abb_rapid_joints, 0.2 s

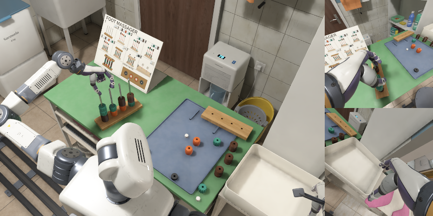R joints -33 69 76 117 86 -97 7, 354 -518 272, 0 0 -100, 100 0 0, 96, tips 15 -12 123, 21 106 124, 4 106 125, -13 107 122, -28 104 102. L joints 59 87 -43 101 118 -69 3, 476 384 251, -14 -44 -89, -95 30 0, 49, tips 15 -14 124, 24 -78 125, 6 -79 125, -10 -40 66, -22 -39 58. Torso joints 673. Base. Camera -203 -269 1186, 57 31 -76, 48 -88 0
T_ROB_R: MoveAbsJ [-32.8,69.4,75.5,116.7,85.7,-97.2,6.7], vmax, fine, tool0;
T_ROB_R: g_MoveTo 96.0;
T_ROB_R: Set_thumb [14.9,-12.0,123.1];
T_ROB_R: Set_index [21.1,105.6,124.2];
T_ROB_R: Set_middle [3.9,106.3,125.3];
T_ROB_R: Set_ring [-12.6,106.7,121.6];
T_ROB_R: Set_little [-28.1,104.4,102.2];
T_ROB_L: MoveAbsJ [58.9,87.3,-43.3,100.8,118.0,-68.8,3.3], vmax, fine, tool0;
T_ROB_L: g_MoveTo 49.3;
T_ROB_L: Set_thumb [15.1,-14.5,124.5];
T_ROB_L: Set_index [24.2,-78.3,125.2];
T_ROB_L: Set_middle [6.4,-79.2,125.0];
T_ROB_L: Set_ring [-9.7,-39.7,65.7];
T_ROB_L: Set_little [-21.7,-39.4,58.2];
Set_torso [672.7];
Set_base [0.0,0.0,0.0];

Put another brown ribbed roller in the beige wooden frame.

T_ROB_R: MoveAbsJ [-32.9,69.3,75.5,116.7,85.7,-97.0,6.6], vmax, fine, tool0;
T_ROB_L: MoveAbsJ [59.6,84.2,-43.8,109.3,112.4,-64.9,13.8], vmax, fine, tool0;
T_ROB_L: g_MoveTo 49.4;
T_ROB_L: Set_thumb [15.1,-14.2,124.5];
T_ROB_L: Set_index [24.2,-78.7,125.3];
T_ROB_L: Set_middle [5.9,-79.1,125.0];
T_ROB_L: Set_ring [-9.7,-39.7,65.9];
T_ROB_L: Set_little [-21.6,-39.5,59.1];
Set_base [0.1,0.1,0.0];
